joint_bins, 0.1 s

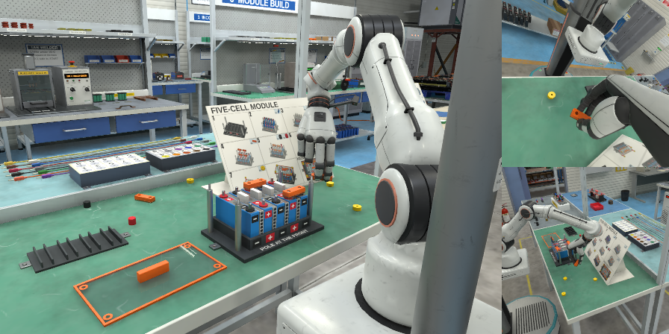R joints 31 42 69 -41 133 143, 519 -268 94, 1 0 -100, -72 69 -1, 14, tips 21 49 177, 35 83 178, 9 85 178, -14 58 82, -30 58 74. Torso joints 496. Base. Camera -211 521 438, 77 -56 -30, -58 -81 1

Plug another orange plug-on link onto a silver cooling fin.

123 118 137 123 133 121 0 128 128 128 128 128 128 128 128 128 128 128 128 128 128 128 128 128 128 128
